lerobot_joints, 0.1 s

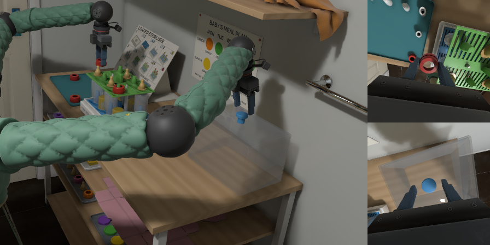R joints 107 30 -92 81 -86 87 -143, 930 -104 244, 25 6 -97, 24 -97 0, 64. L joints -37 97 59 123 106 -105 53, 540 497 211, 0 1 -100, 22 -98 -1, 46. Torso joints 475. Camera 257 -1306 798, 33 85 -42, 94 -31 10
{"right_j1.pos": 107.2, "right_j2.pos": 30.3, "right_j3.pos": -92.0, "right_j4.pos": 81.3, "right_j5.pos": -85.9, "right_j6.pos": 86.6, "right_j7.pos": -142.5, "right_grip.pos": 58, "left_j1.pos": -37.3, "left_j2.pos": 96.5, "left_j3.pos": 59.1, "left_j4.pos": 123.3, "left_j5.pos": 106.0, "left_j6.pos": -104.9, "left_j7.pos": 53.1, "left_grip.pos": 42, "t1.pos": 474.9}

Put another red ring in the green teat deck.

{"right_j1.pos": 107.2, "right_j2.pos": 30.3, "right_j3.pos": -92.0, "right_j4.pos": 81.4, "right_j5.pos": -85.9, "right_j6.pos": 86.6, "right_j7.pos": -142.5, "right_grip.pos": 58, "left_j1.pos": -40.1, "left_j2.pos": 102.6, "left_j3.pos": 62.1, "left_j4.pos": 121.9, "left_j5.pos": 109.3, "left_j6.pos": -102.2, "left_j7.pos": 56.7, "left_grip.pos": 33, "t1.pos": 475.1}
